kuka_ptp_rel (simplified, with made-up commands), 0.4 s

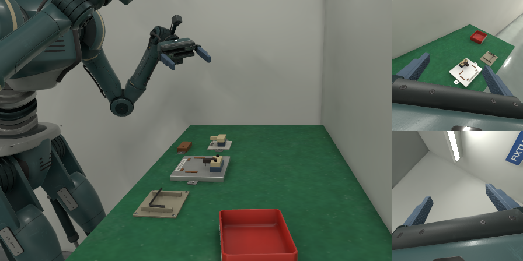R joints 31 56 -18 138 -38 -7 -10, 404 -136 526, 49 65 58, 75 2 -66, 110. L joints 9 28 13 135 -107 80 -25, 421 184 279, 60 -70 -38, -79 -61 -11, 110. Torso joints 415. Base. Camera 654 -930 336, -19 95 -23, 98 19 -4

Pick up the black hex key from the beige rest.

R: PTP_REL {A1 -1.37, A2 -1.30, A3 -8.40, A4 -1.07, A5 23.34, A6 -26.57, A7 -7.25}
L: PTP_REL {A1 -0.10, A2 -0.03, A3 0.02, A4 0.02, A5 -0.01, A6 -0.03, A7 -0.08}
